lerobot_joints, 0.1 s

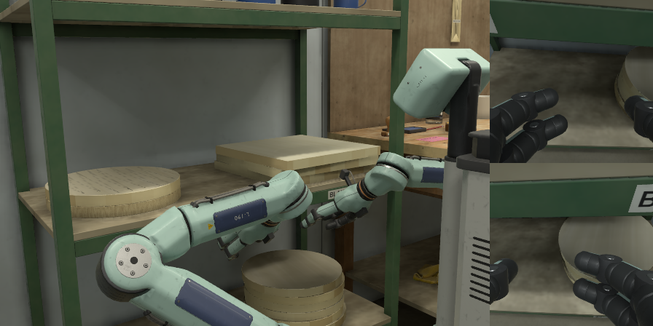R joints 51 49 126 137 -127 116 140, 479 -148 725, 77 8 -63, 1 -99 -11, 59, tips 0 -69 176, 15 12 175, -15 13 174. L joints 55 45 128 138 -123 114 146, 462 156 724, 77 -4 -64, 5 -99 12, 65, tips 0 68 176, 15 -23 178, -15 -15 176. Torso joints 9. Camera -539 780 1162, 82 -53 -19, -55 -84 -3
{"right_j1.pos": 51.4, "right_j2.pos": 49.2, "right_j3.pos": 125.7, "right_j4.pos": 136.6, "right_j5.pos": -127.2, "right_j6.pos": 116.4, "right_j7.pos": 140.4, "right_grip.pos": 39, "right_thumb_x.pos": 0.0, "right_thumb_y.pos": -68.5, "right_thumb_z.pos": 176.4, "right_index_x.pos": 15.2, "right_index_y.pos": 12.5, "right_index_z.pos": 175.0, "right_middle_x.pos": -15.2, "right_middle_y.pos": 12.8, "right_middle_z.pos": 174.0, "left_j1.pos": 54.6, "left_j2.pos": 44.7, "left_j3.pos": 127.6, "left_j4.pos": 138.0, "left_j5.pos": -122.7, "left_j6.pos": 114.4, "left_j7.pos": 145.9, "left_grip.pos": 42, "left_thumb_x.pos": 0.0, "left_thumb_y.pos": 68.1, "left_thumb_z.pos": 176.4, "left_index_x.pos": 15.2, "left_index_y.pos": -22.7, "left_index_z.pos": 177.9, "left_middle_x.pos": -15.2, "left_middle_y.pos": -15.1, "left_middle_z.pos": 175.8, "t1.pos": 9.2}

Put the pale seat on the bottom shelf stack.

{"right_j1.pos": 43.8, "right_j2.pos": 43.5, "right_j3.pos": 123.4, "right_j4.pos": 129.7, "right_j5.pos": -123.7, "right_j6.pos": 117.5, "right_j7.pos": 140.5, "right_grip.pos": 38, "right_thumb_x.pos": 0.0, "right_thumb_y.pos": -68.3, "right_thumb_z.pos": 176.4, "right_index_x.pos": 15.2, "right_index_y.pos": 12.2, "right_index_z.pos": 174.9, "right_middle_x.pos": -15.2, "right_middle_y.pos": 13.4, "right_middle_z.pos": 174.6, "left_j1.pos": 60.5, "left_j2.pos": 42.7, "left_j3.pos": 134.4, "left_j4.pos": 132.6, "left_j5.pos": -119.8, "left_j6.pos": 117.2, "left_j7.pos": 138.5, "left_grip.pos": 43, "left_thumb_x.pos": 0.0, "left_thumb_y.pos": 69.0, "left_thumb_z.pos": 176.4, "left_index_x.pos": 15.2, "left_index_y.pos": -22.4, "left_index_z.pos": 177.8, "left_middle_x.pos": -15.2, "left_middle_y.pos": -14.8, "left_middle_z.pos": 175.7, "t1.pos": 9.3}
